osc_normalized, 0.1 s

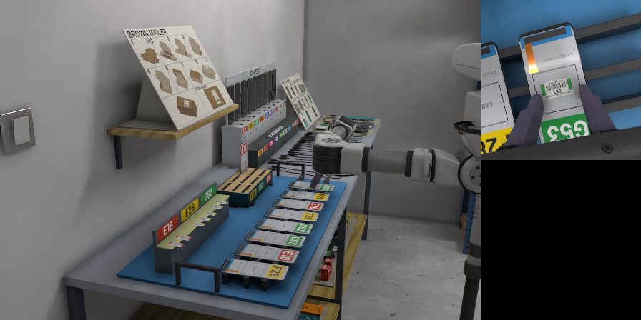R 529 -511 54, 37 -17 -91, -42 -91 0, 44. Camera 894 1137 632, -6 -96 -28, -100 6 -1

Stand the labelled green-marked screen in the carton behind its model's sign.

[-0.006, 0.003, 0.028, 0.000, 0.000, 0.000, 0.20]
